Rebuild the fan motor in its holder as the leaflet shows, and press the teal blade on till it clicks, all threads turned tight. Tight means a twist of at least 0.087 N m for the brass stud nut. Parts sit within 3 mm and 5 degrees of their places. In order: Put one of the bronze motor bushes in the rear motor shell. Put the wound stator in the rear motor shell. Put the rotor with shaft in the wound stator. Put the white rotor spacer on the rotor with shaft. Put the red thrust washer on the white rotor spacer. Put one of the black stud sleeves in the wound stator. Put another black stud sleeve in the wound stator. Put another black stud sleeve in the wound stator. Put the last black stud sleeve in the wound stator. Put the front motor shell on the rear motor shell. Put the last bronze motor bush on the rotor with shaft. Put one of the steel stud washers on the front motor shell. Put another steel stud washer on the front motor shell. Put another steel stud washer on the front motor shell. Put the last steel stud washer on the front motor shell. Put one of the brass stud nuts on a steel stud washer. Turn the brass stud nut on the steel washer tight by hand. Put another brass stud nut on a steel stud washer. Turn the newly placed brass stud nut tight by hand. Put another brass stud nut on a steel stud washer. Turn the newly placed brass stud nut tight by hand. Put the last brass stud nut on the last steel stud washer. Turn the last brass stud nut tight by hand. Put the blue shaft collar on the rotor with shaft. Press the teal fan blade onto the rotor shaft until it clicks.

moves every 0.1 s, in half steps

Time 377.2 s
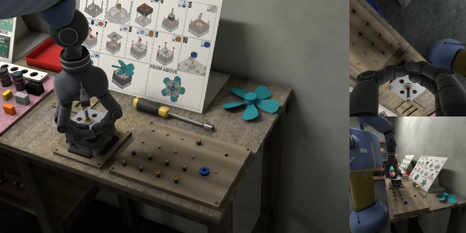C539 R443677464500600500401500488000t500488659i515504658m485513661e431548366

R492498502498596499500
R491498504498592499500
R493500505498582499500e507520492
R495500504500562500500t500504497m500494497e503512495
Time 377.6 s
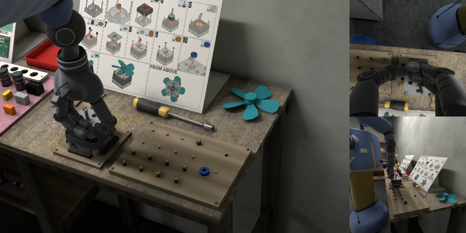C539 R441678464500600500413500550000t500488659i515504658m485513661e432552364

R498498504500526500500t500501500m500499500
R501498503500484500500t500499500i500501500m500501500
R504498502500442500500t500497500i500503500m500503500
R504498500500414500500t500495500i500505500m500504500e495488504
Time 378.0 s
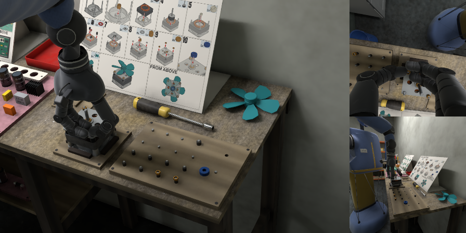C539 R442678464500600500408500538000t500487659i515505658m485514662e432551364

R504498500500404500500i500508501m500503499
R504496502500404500500i500507502m500500499
R503498504500406500500i500506502e496484507
R503498504500404500500
